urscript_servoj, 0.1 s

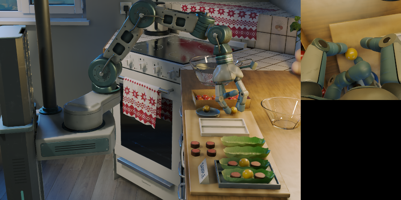R joints -53 73 27 84 23 53 116, 583 -121 34, 13 -30 -95, -92 -39 0, 28, tips 0 -23 157, 39 0 158, 0 23 159, 23 0 98. Torso joints 530. Base. Camera 14 -1456 566, 19 92 -33, 98 -20 0
servoj([-0.9258, 1.2785, 0.4715, 1.4660, 0.4087, 0.9303, 2.0278])
rq_move(211)
set_thumb([0.000, -0.023, 0.157])
set_index([0.039, 0.000, 0.158])
set_middle([0.000, 0.023, 0.159])
set_ring([0.023, 0.000, 0.098])
set_torso([0.530])
set_base([0.000, 0.000, 0.0000])

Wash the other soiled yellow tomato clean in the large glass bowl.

rq_move(209)
set_thumb([0.000, -0.022, 0.158])
set_middle([0.000, 0.026, 0.159])
set_base([0.000, 0.000, 0.0003])
